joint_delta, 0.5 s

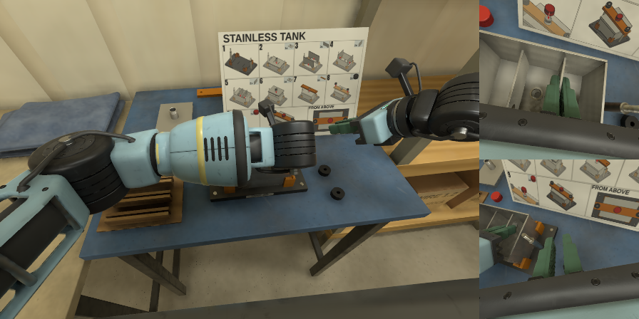R joints 119 74 -96 127 -113 46 32, 520 -262 151, 63 37 -68, 50 -87 0, 13. L joints 102 -4 -88 88 -143 94 92, 535 -107 69, 64 2 -76, 3 -100 0, 3. Torso joints 428. Base. Head -5 50. Camera 180 -7 466, 64 -6 -77, -9 -100 0

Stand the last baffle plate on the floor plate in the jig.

L494500494499493495504497 B500500500
